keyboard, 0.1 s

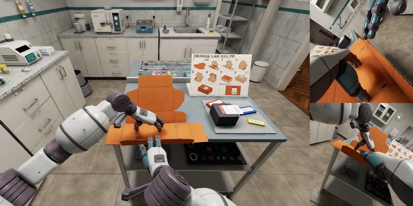R -2 556 284, -3 98 18, -2 -18 98, 35, tips 72 128 92, 38 178 119, 6 189 126. L -36 585 522, 3 97 25, -100 3 -1, 103, tips 17 4 153, 28 -120 155, 6 -118 154. Base. Head 0 38. Camera 1457, 0 61 79, 100 0 0

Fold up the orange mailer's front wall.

R> d18 r4 w11 k1 q1 j3 L> x15
